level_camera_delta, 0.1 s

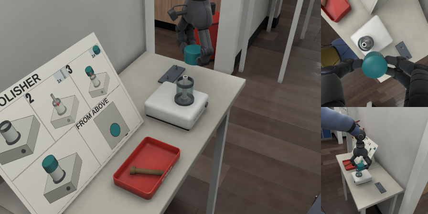R 95 526 884, -1 100 0, -36 -1 93, 48, tips 0 -37 163, 15 33 162, -15 33 162. Camera 1566, 0 63 78, 100 0 0

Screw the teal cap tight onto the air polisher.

R483501470499491500485t500507498i500495498m500496499
